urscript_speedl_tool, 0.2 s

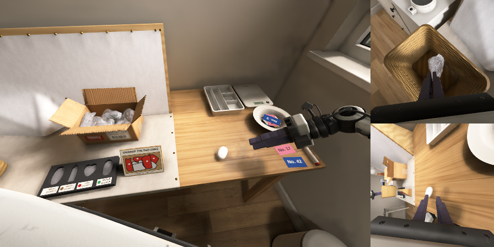R 268 447 297, -76 64 11, 64 77 -9, 25. L -807 373 146, -30 94 16, 46 0 89, 5. Base. Head 15 48. Camera 529, 0 74 67, 100 0 0

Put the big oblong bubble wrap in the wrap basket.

speedl(in_tool([0.000, 0.000, 0.000, 0.00, 0.00, 0.00]), a=5) # right
rq_move(205) # right
speedl(in_tool([-0.011, -0.014, 0.079, -0.01, -0.01, 0.01]), a=5) # left
rq_move(187) # left
set_base([0.000, 0.000, 0.00])
set_head([0.00, 0.00])
